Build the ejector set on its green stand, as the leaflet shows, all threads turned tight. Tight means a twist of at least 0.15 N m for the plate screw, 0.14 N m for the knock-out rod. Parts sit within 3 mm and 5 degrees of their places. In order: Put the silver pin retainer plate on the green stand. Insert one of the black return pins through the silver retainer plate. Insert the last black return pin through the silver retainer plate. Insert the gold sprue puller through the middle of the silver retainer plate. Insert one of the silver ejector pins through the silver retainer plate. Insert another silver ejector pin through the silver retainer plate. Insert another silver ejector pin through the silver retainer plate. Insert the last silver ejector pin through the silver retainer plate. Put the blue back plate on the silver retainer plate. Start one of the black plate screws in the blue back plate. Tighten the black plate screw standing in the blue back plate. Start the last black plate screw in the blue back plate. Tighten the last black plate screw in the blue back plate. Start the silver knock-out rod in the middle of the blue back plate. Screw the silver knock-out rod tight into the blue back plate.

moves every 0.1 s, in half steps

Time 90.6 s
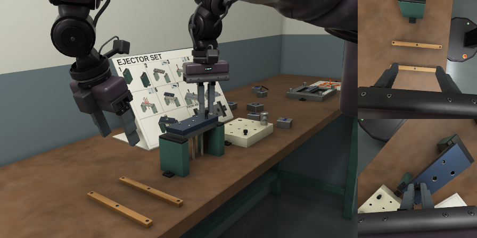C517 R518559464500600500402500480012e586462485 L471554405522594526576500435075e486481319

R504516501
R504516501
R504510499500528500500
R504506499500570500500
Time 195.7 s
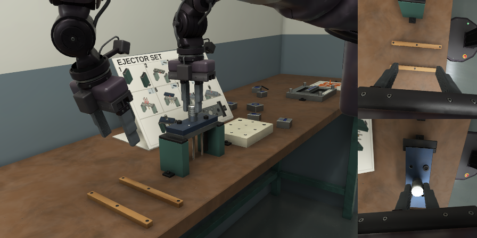C517 R509557460500600500580500439024e578466480 L472554405522594526576500435075e486481319

R504500501500610500500e498504499
R504500501500610500500e495502497
R504500501500610500500e496504499
R504500501500610500500e496506499
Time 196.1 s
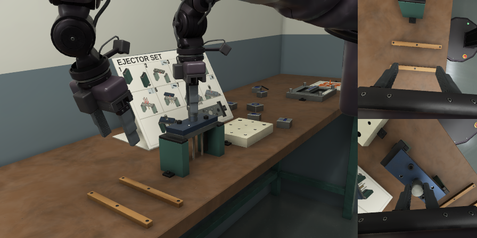C517 R509557460500600500509500400024e578466480 L472554405522594526576500435075e486481319

R504500501500610500500e498510501
R504500501500612500500e497516503
R504500501500604500500e496510501
R504500501499564502500
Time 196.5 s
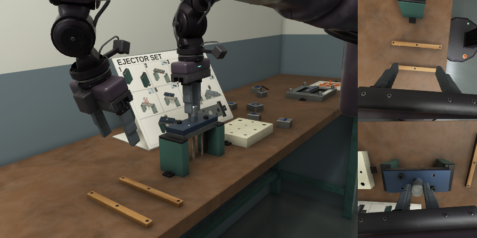C517 R509557460500600500437500423024e578468481 L472554405522594526576500435075e486481319

R502500501499522502500
hold
hold
R502500501500500500510
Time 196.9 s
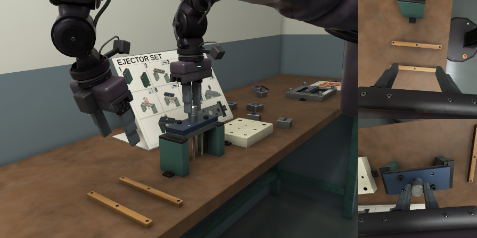C517 R509557460500600500434500425024e578468481 L472554405522594526576500435075e486481319

R504500501500500500506
hold
hold
hold
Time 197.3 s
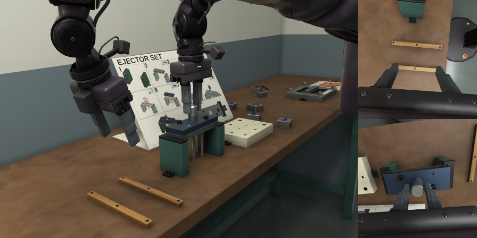C517 R509557460500600500433500425030e578468481 L471554405522594526576500435075e486481319

R502498499
R502498499499476502500
R502498499499432502500e495482486
R504498499500402500500
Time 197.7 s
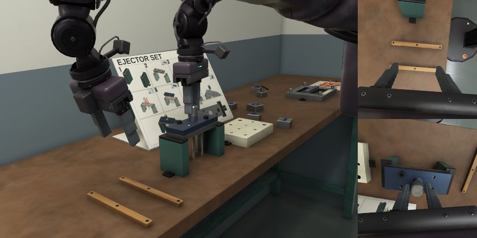C517 R509557460499600500453499412030e578466480 L472554405522594526576500435075e486481319

R504498499500392500500
R504498501500392500500e495476480
R504498501500392500500
R504498499502392501500
